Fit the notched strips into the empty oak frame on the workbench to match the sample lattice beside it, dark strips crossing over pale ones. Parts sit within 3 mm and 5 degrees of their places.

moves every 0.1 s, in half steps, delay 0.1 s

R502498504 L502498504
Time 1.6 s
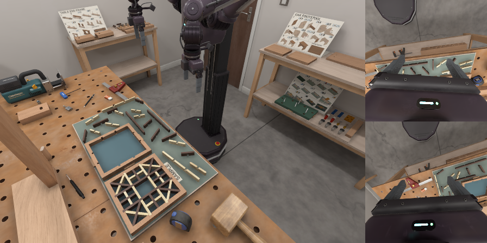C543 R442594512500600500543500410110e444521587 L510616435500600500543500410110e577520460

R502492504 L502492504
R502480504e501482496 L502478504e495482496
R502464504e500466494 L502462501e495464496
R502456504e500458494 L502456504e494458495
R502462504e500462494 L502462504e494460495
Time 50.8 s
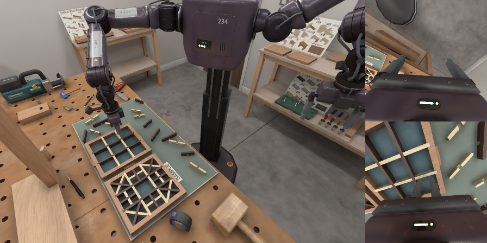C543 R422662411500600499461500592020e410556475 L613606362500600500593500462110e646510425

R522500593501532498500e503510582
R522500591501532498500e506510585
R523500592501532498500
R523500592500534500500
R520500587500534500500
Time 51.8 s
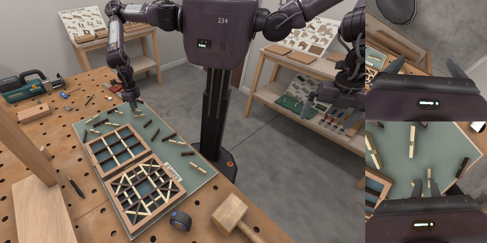C543 R432664454500600500521500598020e418559517 L613606362500600500593500462110e646510424

R500502506500502500500
hold
hold
R502510501
R500520503
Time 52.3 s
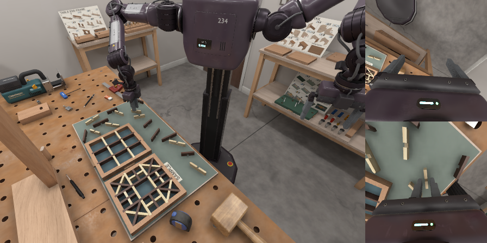C543 R432665455500600500525500597020e418559519 L613606362500600500593500462110e646510424

R500520503
R500518500
hold
hold
hold
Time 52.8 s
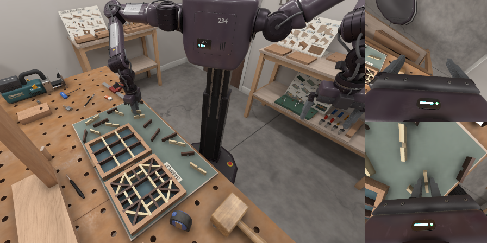C543 R432670455500600500525500597020e417559515 L613606361500600500593500462110e646510424

R503500503500500500480
hold
hold
R499498502
hold
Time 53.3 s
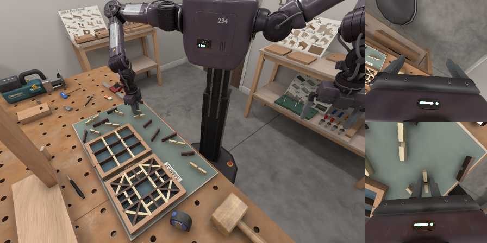C543 R432670455500600500525500597020e417559515 L613606362500600500593500462110e646510424

hold
hold
hold
R502494501
R502484501
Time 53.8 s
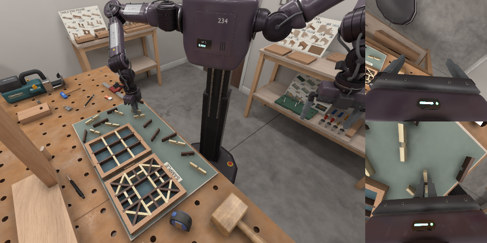C543 R432670455500600500525500597007e417559516 L613606362500600500593500462110e646510424

R502472501
R502464501
R501466493500506500500
R501474474500514500500
R505484451500520500500
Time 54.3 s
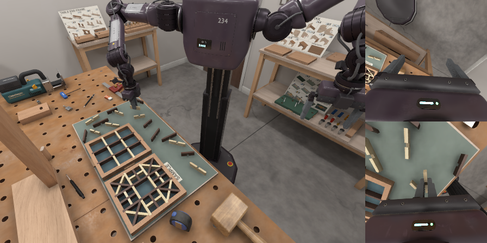C543 R432662453500600500530500595007e418559517 L613606362500600500593500462110e646510424

R506490429500524500500
R507492413500526500500
R510496403500526500500
R510498400500528500500
R509498399500528500500
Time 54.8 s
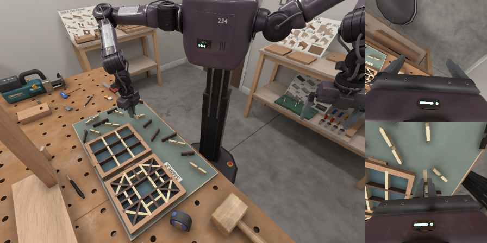C543 R434661428500600500553500585007e410558490 L613606361500600500593500462110e646510424

R509498402500526500500
R509498404499526502500
R508500414497526500500
R507506432498526499500
R505512451500524500500
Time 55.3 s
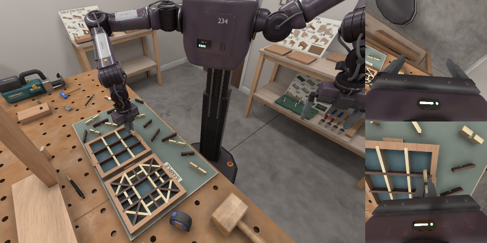C543 R437661405500600500570500571007e411559469 L613606361500600500593500462110e646510425

R502512467499518502500
R502510483499510502500
hold
hold
hold
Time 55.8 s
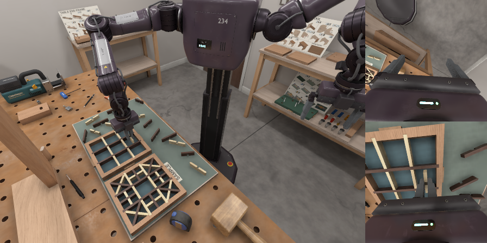C543 R437663398500600500578500562007e413562460 L613606361500600500593500462110e646510425

hold
R497500503
R497502503499502502500
R497504503
R500506503
R500508503
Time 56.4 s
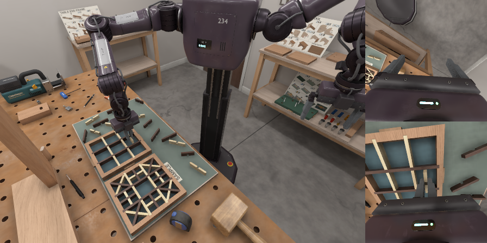C543 R437664399499600499579501562007e413562461 L613606361500600500593500462110e646510425

R500506503
R500504503
hold
hold
hold
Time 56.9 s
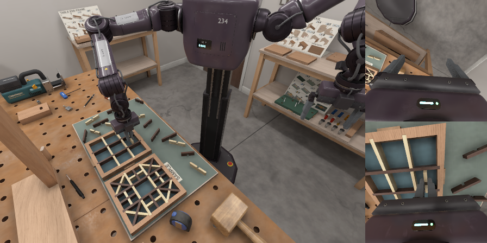C543 R437666399499600499579501562007e413562460 L613606361500600500593500462110e646510425

R500504503
R500512503
R500516503
R502514501
R502510501
R500508503
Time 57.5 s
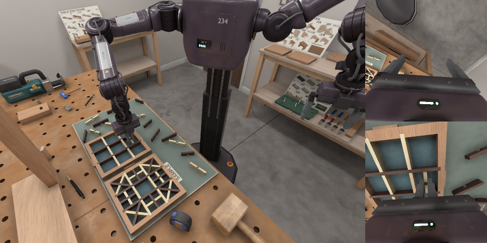C543 R437669399499600500579501562007e414564460 L613606361500600500593500462110e646510425

hold
hold
hold
R499504504501500498510
R499504504500500500507
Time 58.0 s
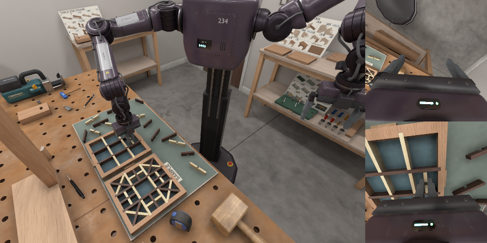C543 R437669399499600499579501562007e414564460 L613606361500600500593500462110e646510425

hold
hold
R499496502
R500480500
R504468501500498500500
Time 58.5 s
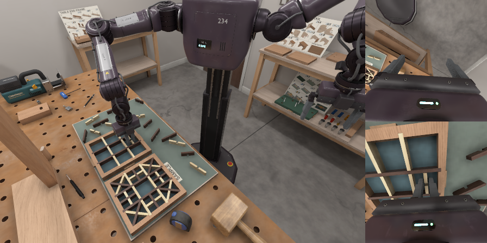C543 R437669399499600499579501562014e414564460 L613606361500600500593500462110e646510425

R519468503500492500500
R537474500500484500506e504486483
R559482496500478500500e512490465
R578490496501476498500
R590496497501476498500
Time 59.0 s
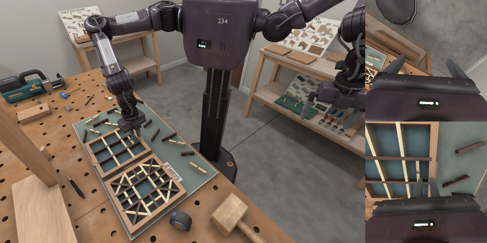C543 R447663398499600499570501572020e414561457 L613606362500600500593500462110e646510425

R598498498500474500500
R599498496500474500500
R599498496500476500500e541504432
R598498498500476500500
R590500497500474500500
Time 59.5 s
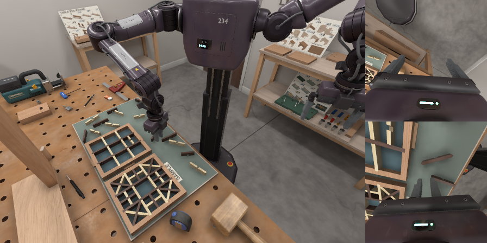C543 R474662396499600500551501586020e422563442 L613606361500600500593500462110e646510425

R576506498501474498500
R561510497500476497500
R541512501498482499500
R524510503498488499500
R511506502
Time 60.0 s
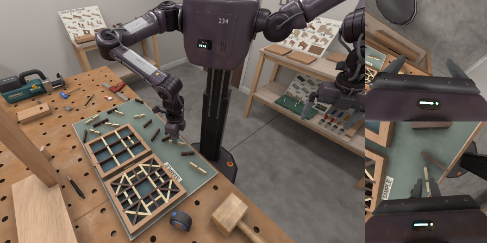C543 R491665396500600500532500595020e432566430 L613606361500600500593500462110e646510425

R502502501500498500500
hold
hold
R500498503
hold
R500504503
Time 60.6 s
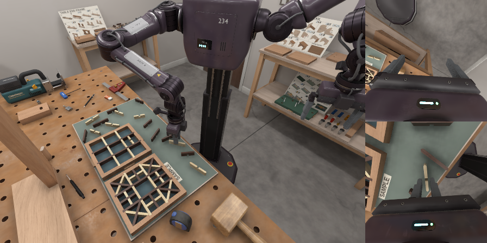C543 R492665395500600500530500595020e433567429 L613606361500600500593500462110e646510425

R499514504
R499520504
R499520502
R499516502
hold
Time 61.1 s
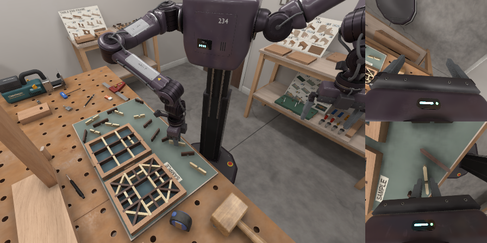C543 R492670395500600500530500595020e434569429 L613606361500600500593500462110e646510425

hold
R497498503500500500480
hold
hold
hold
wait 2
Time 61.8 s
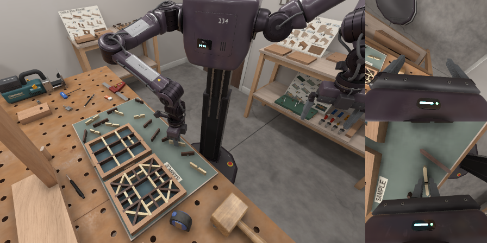C543 R492670395500600500530500595009e434569429 L613606361500600500593500462110e646510425

R500498503
R500488503
R500476503
R500468503
R496464502e494476500
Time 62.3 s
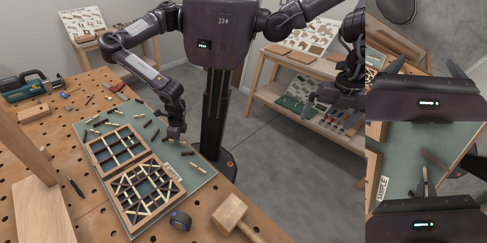C543 R492668395500600500530500595007e434568429 L613606361500600500593500462110e646510425

R483470496500498500500e492476503
R465478488500496500500e484480512
R443486480500494500500e476482521
R427490471500494500500
R415496466500494500500
